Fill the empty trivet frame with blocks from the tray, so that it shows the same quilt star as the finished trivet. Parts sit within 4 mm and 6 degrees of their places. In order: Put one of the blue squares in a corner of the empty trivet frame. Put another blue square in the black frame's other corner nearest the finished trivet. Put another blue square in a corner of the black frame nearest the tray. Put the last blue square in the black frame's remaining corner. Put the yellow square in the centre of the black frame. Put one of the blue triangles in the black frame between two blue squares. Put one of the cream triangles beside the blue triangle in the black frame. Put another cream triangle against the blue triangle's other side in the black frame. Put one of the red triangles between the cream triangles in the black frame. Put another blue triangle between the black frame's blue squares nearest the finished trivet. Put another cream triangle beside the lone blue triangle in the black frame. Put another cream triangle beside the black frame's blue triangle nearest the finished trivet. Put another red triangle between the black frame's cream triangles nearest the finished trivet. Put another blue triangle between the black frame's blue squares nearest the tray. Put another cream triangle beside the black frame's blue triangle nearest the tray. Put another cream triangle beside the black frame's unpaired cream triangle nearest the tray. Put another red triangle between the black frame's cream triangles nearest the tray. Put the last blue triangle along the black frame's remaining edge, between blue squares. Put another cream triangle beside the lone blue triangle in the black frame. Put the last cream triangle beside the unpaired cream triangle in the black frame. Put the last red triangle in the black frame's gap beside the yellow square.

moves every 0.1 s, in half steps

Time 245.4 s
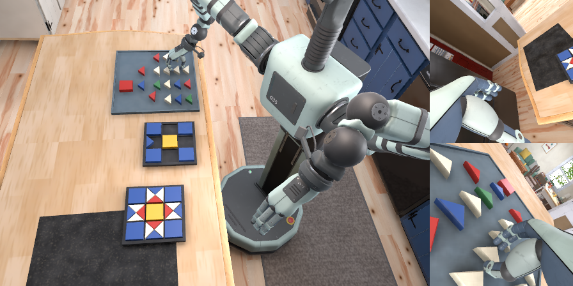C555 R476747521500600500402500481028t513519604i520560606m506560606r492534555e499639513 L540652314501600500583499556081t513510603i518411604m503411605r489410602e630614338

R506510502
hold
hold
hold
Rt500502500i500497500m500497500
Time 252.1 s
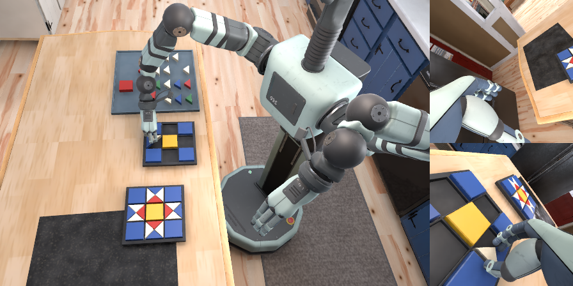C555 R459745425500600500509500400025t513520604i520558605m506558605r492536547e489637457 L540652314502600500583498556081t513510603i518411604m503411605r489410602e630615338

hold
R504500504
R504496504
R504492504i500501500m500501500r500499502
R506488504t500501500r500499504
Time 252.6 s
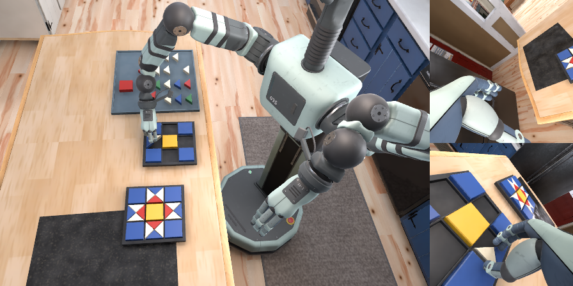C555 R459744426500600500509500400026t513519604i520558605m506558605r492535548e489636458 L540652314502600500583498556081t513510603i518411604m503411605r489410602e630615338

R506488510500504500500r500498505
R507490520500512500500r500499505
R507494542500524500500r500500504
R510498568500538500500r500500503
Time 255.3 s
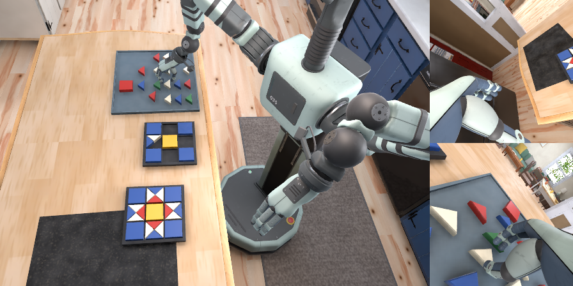C555 R467743498500600500401500489027t513519604i520559605m506559605r492534555e496629496 L540652314502600500583499556081t513510603i518411604m503411605r489410602e630614338

R508508506500502500500
R508514506
R506518506500502500500
R506518504
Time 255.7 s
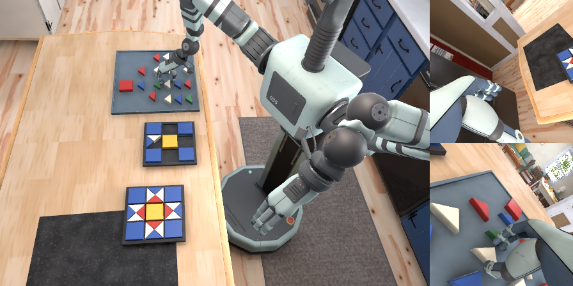C555 R467746499500600500400500490027t513519604i520559605m506559605r492534555e494631497 L540652314502600500583499556081t513510603i518411604m503411605r489410602e630614338

R506518504
R508516504
hold
hold
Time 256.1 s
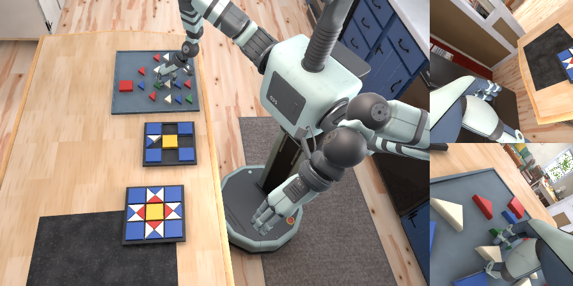C555 R467748498500600500400500490027t513519604i520559605m506559605r492534555e493634498 L540652314502600500583499556081t513510603i518411604m503411605r489410602e630614338

hold
Rt500503500i500497500m500497500
Rt500504500i500495500m500495500
Rt500504500
Rt500504500i500495500m500495500
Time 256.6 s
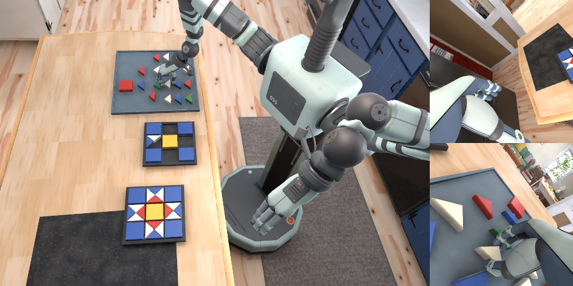C555 R467748498500600500400500490020t513522604i520554606m506555605r492534555e493634498 L540652314502600500583499556081t513510603i518411604m503411605r489410602e630614338

Rt500499500i500499500m500499500
Rt500504499i499498499m500498499
Rt501509498i499497499m499497498r500500497
hold
R506498506i499496499m500496499
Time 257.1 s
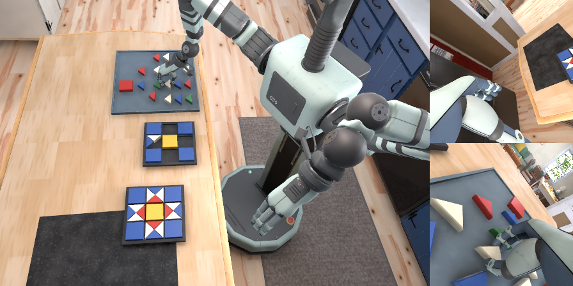C555 R467748498500600500400500490018t513523604i520554605m505554605r492534554e493634498 L540652314502600500583499556081t513510603i518411604m503411605r489410602e630614338

R506490506t500507498i499495499r500500498
R506480504r500500498
R508472504r500500498
R506470498500504500500
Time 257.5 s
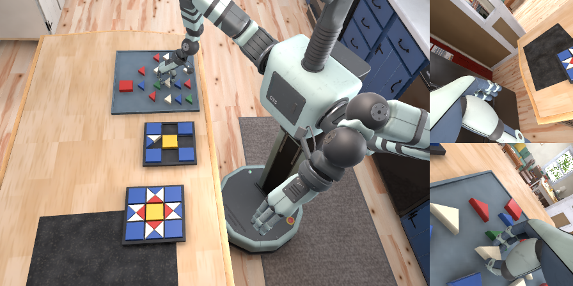C555 R467745498500600500400500490018t513523604i520554605m505554605r492534551e495631497 L540652314502600500583499556081t513510603i518411604m503411605r489410602e630614338

R502472486500510500500r500500498
R497478466500520500500
R490490442500532500500e487482358
R485500424500542500500r500501499e492490338
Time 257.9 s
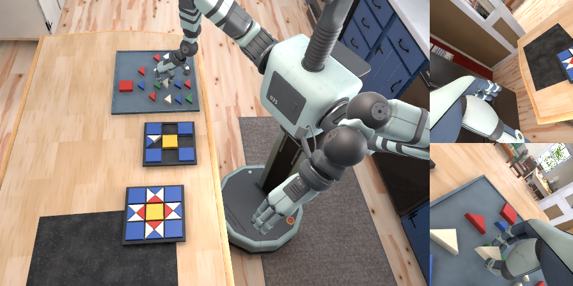C555 R465740491500600500400500505018t513523604i520554605m505553605r492534549e495624483 L540652314501600500583499556081t513510603i518411604m503411605r489410602e630614338

R483502417500544500500e502498334
R485500418500546500500e511508348
R487500414500552500500r500501499e521520347
R485498404500558500500
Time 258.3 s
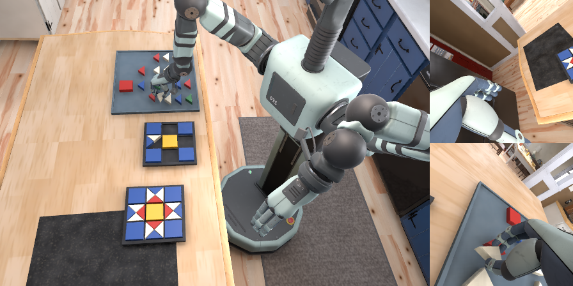C555 R460740472501600500407501538018t513523604i520554605m505553605r492535548e498623455 L540652314502600500583498556081t513510603i518411604m503411605r489410602e630614338

R486500392500564500500
R490500388500566502500
R496502386500566502500
R500502388500566500500
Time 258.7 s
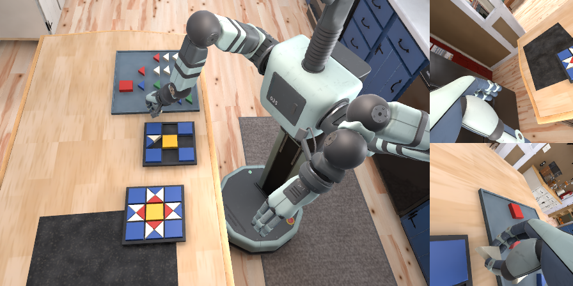C555 R458740448500600501434499575018t513523604i520554605m505553605r492535547e507627433 L540652314502600500583498556081t513510603i518411604m503411605r489410602e630615338

R504502394500564500500
R508502396500564500500
R513502407500558500500
R515504425500550498500
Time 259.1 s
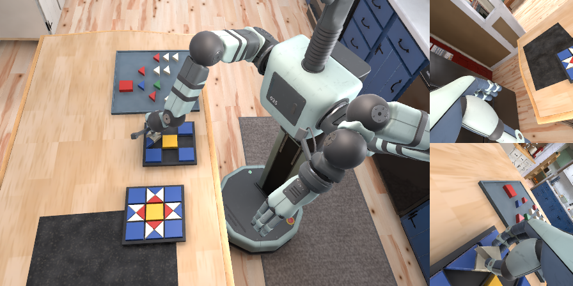C555 R458740425499600501474499596018t513523604i520554605m505553605r492535547e509636424 L540652314502600500583498556081t513510603i518411604m503411605r489410602e630615338

R514506451500536498500
R511508476498522500500
R506508496498510500500
R504508508500504500500
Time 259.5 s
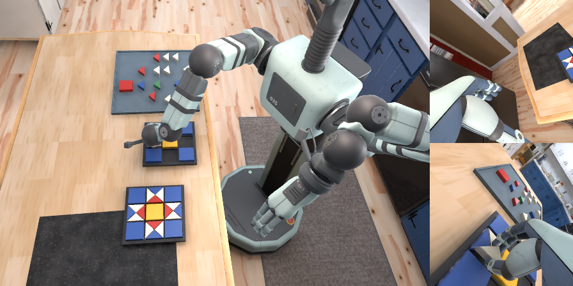C555 R460741416500600500491500600018t513523604i520554605m505553605r492535547e509642421 L540653314502600501583498556081t513510603i518411604m503411605r489410602e630615338

R502504510
hold
hold
hold
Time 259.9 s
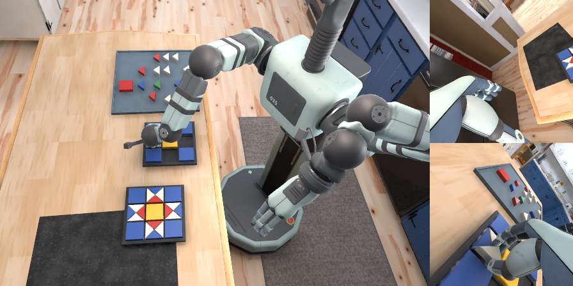C555 R460741416500600501491499600018t513523604i520554605m505553605r492535547e509643421 L540653314502600500583498556081t513510603i518411604m503411605r489410602e630615338

hold
R502504512504504502500
R502506512506508504500
R502510510
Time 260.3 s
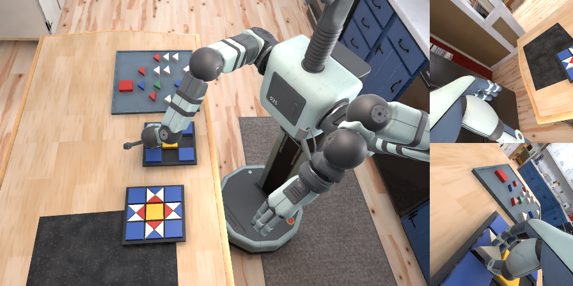C555 R460742417499600503493497600018t513523604i520554605m505553605r492535547e509644420 L540652314502600500583498556081t513510603i518411604m503411605r489410602e630615338

R502512508
R504512510
R504510512
R502508514
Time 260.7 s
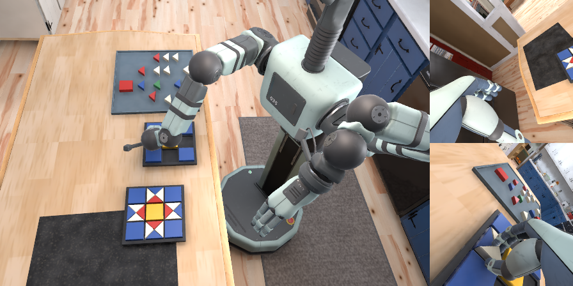C555 R460744416499600504494496600018t513523604i520554605m505553605r492535547e509646419 L540653314502600500583498556081t513510603i518411604m503411605r489410602e630615338

R500504514
hold
R502502512
R504502512
hold
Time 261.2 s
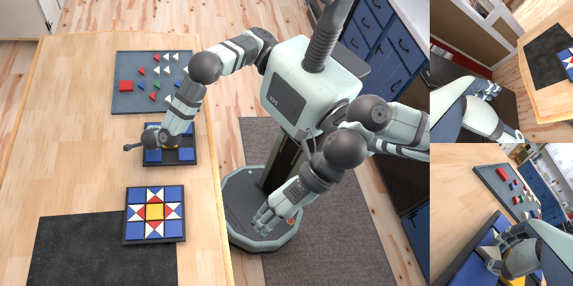C555 R459744417499600504494496600018t513523604i520554605m505553605r492535547e508646419 L540653314502600500583498556081t513510603i518411604m503411605r489410602e630615338

Rt499505499i499497499m500497499r500501500
Rt500502500i500499500m500499500r500501500
Rt500499500i500501500m500501500r500499500
Rr500499500
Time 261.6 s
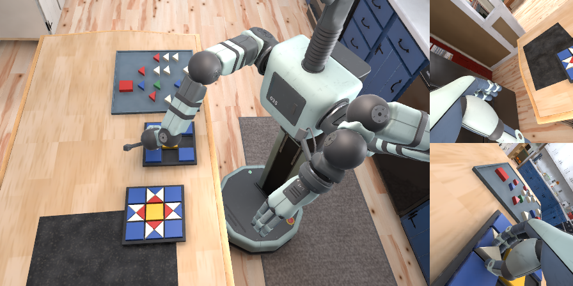C555 R460744417499600503494496600019t512522604i520554606m505554606r492536547e508646419 L540653314502600500583498556081t513510603i518411604m503411605r489410602e630615338

Rt500499500i500501500m500501500
Ri500501500m500501500
Rt500497500i500503500m500503500
Ri500503500m500504500
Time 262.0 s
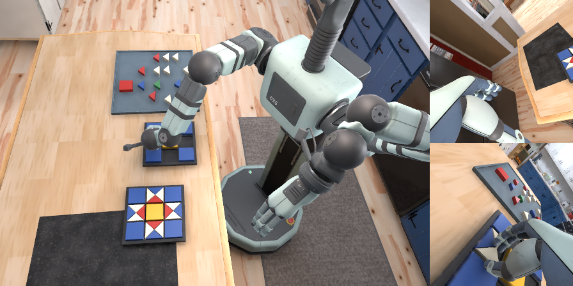C555 R459744417499600503494496600024t512520604i520557606m505557605r492535547e508646419 L540653314502600500583498556081t513510603i518411604m503411605r489410602e630615338

Ri500503500m500504500r500500501
Ri500503500r500499504
Rt501500500r500499505
R504498510i500501500r500499505
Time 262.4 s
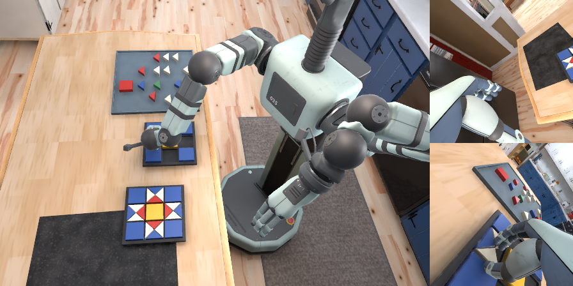C555 R459744417499600503494496600029t513519604i520560606m505560605r492534551e508646419 L540653314502600500583498556081t513510603i518411604m503411605r489410602e630615338

R504496510r500500504
R504492512r500500503
R502490514502500500500
R503490522500494500500
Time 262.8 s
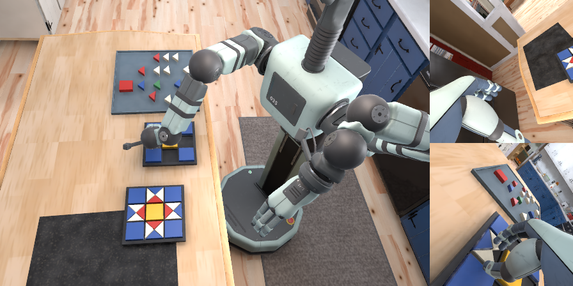C555 R459742417499600504493496600029t513519604i520560606m505560605r492534555e509645419 L540653314502600500583498556081t513510603i518411604m503411605r489410602e630615338

R503494532500484500500
R502498552500470500500
R500502568500456498500
R499502584498442498500
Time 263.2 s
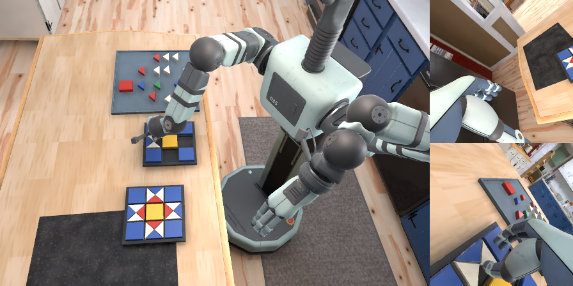C555 R459742425499600503472496596029t513519604i520560606m505560605r492534555e509638423 L540653314502600501583498556081t513510603i518411604m503411605r489410602e630615338

R499502592498434498500
R499500596500432498500
R499502594500432498500
R499502592498430498500e469496537
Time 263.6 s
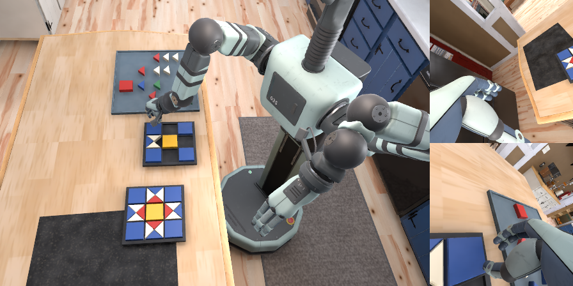C555 R459742444500600502430498571029t513519604i520560606m505560605r492534555e508629431 L540652314502600500583498556081t513510603i518411604m503411605r489410602e630615338

R499502594498430500500e458498554
R497500594498430500500e445496582
R497502592498432500500e444498602
R497502586498438500500e450500616
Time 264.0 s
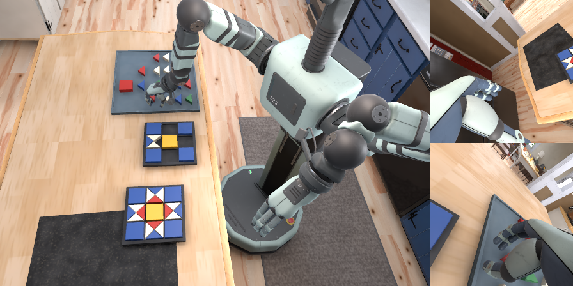C555 R458742465501600501403500523029t513519604i520560606m505560605r492534555e499625448 L540652314502600500583498556081t513510603i518411604m503411605r489410602e630615338

R499502580498444500500e458504624
R500502558498458500500e471512593
R501504538500472502500e482518551
R503504518
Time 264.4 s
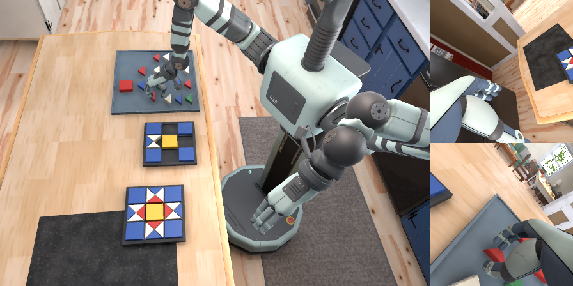C555 R457743476500600500400500498029t513519604i520560606m505560605r492534555e494625473 L540652315502600500583499556081t513510603i518411604m503411605r489410602e630614338

R504504508500494500500
hold
hold
hold
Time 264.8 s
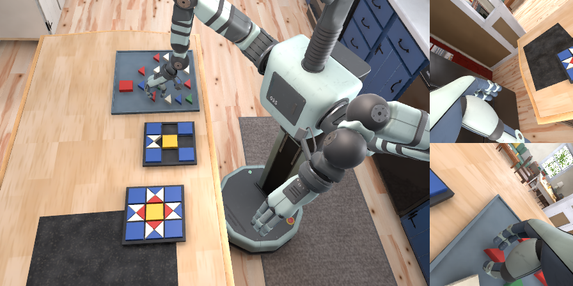C555 R458743475500600500400500497029t513519604i520560606m505560605r492534555e494625475 L540652314502600500583498556081t513510603i518411604m503411605r489410602e630614338

hold
hold
hold
R504500508
hold
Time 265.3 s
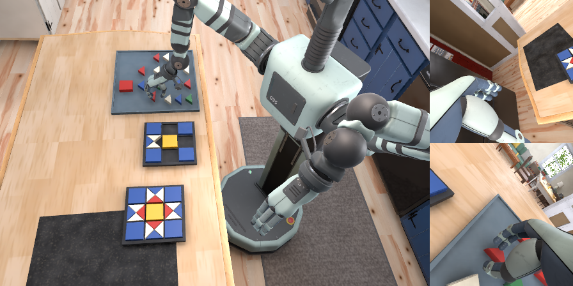C555 R458743476500600500400500497029t513519604i520560606m505560605r492534555e494625475 L540652314502600500583499556081t513510603i518411604m503411605r489410602e630614338

hold
hold
R498500512t500499501i500501500m500501500
R491500518500500500500
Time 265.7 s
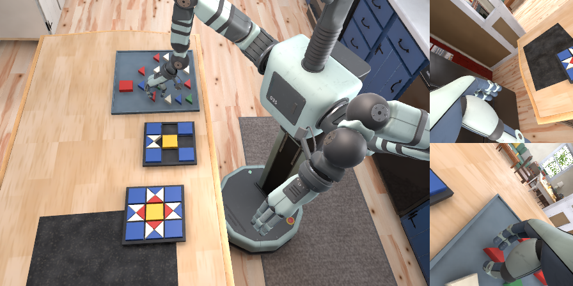C555 R457743476500600500400500497029t513518604i520560606m505560605r492534555e494625475 L540652314502600500583499556081t513510603i518411604m503411605r489410602e630614338

R481500527500502502500t500499500
R477500531502502502500
R485502525
R494502514500500500500
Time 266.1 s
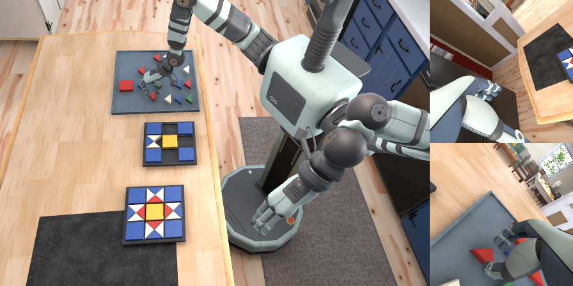C555 R453743480500600500400500498031t513518604i520561606m505561606r492534555e493626477 L540652314502600500583499556081t513510603i518411604m503411605r489410602e630614338

hold
R504500506
hold
hold
R504508506500500500500
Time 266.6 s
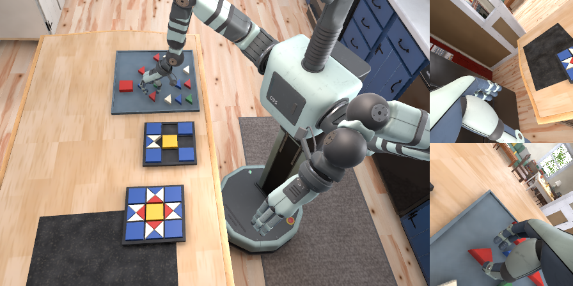C555 R452743481500600500400500499031t513517604i520561606m505561606r492534555e493626477 L540652314502600500583499556081t513510603i518411604m503411605r489410602e630614338

R504514506500502500500
R504518504
R502518504
R504518506
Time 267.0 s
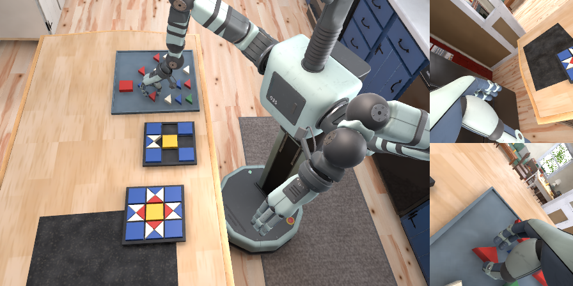C555 R452747481500600500400500500031t513517604i520561606m505561606r492534555e491629477 L540652314502600500583499556081t513510603i518411604m503411605r489410602e630614338

R504514506
hold
R504502504
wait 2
Rt500502500i500497500m500498500
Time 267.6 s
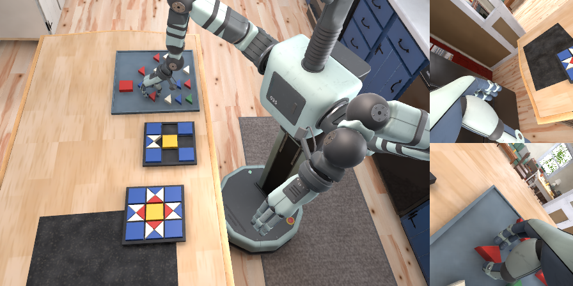C555 R452748481500600500400500500031t513517604i520561606m505561606r492534555e490631477 L540652314502600500583498556081t513510603i518411604m503411605r489410602e630614338

Rt500505500i500493500m500494500
hold
Rt500505500i500493500m500494500
Rt500504500i500493500m500494500
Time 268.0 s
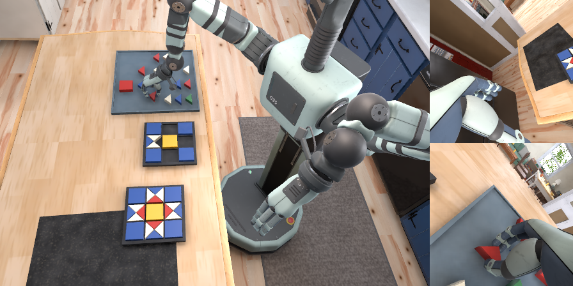C555 R452748481500600500400500500020t513522605i521554606m505555606r492534555e490631477 L540652314502600500583499556081t513510603i518411604m503411605r489410602e630614338

Rt499500500i499498500m500499500
Rt500505499i499497499m500498499
Rt501510497i499496498m500497498r500500497
hold
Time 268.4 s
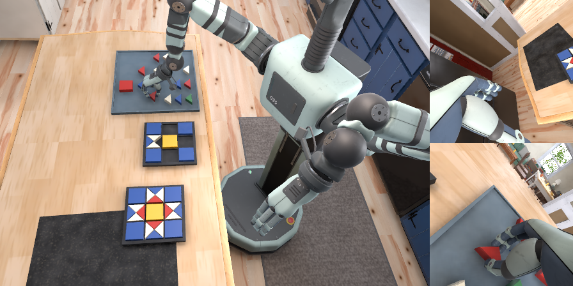C555 R452748481500600500400500500018t513522605i520553606m505554606r492534554e490631477 L540652314502600500583499556081t513510603i518411604m503411605r489410602e630614338

R504494506t501510497i499494498m500495498
R504486506t501509498r500500498
R504478504r500500498
R506472502r500500498
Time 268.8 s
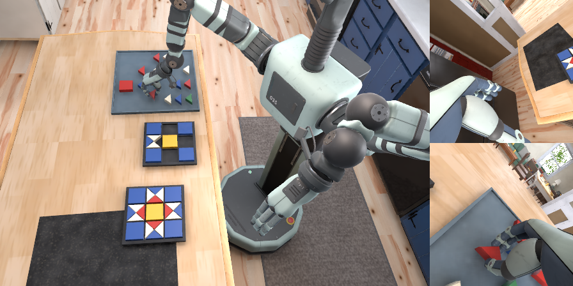C555 R452745480500600500400500500017t513523604i520552606m505553605r492534551e492629477 L540652314502600500583498556081t513510603i518411604m503411605r489410602e630614338

R508470492500498500500
R509474478r500500498
R514486451500498500500
R519496427500496500500
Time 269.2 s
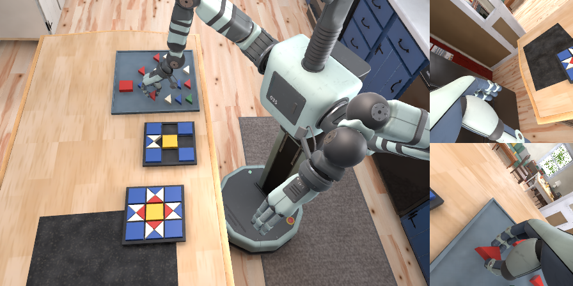C555 R454740472500600500400500499017t513522604i520552606m505553605r492534549e495623472 L540652314502600500583499556081t513510603i518411604m503411605r489410602e630614338

R523500405500494500500r500501498
R524500391500494500500
R528502387500496498500
R528502385500496498500
